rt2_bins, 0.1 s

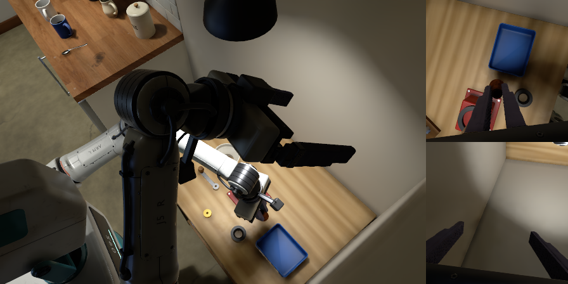R 554 -142 699, 77 -18 -62, 8 98 -18, 128. L 530 -82 155, 15 -13 -98, -87 -49 -7, 19. Base. Camera 325 -302 1092, 20 48 -85, 84 -53 -10

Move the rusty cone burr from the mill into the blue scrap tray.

0 128 128 128 128 128 128 0 124 115 115 121 126 140 255 128 128 128
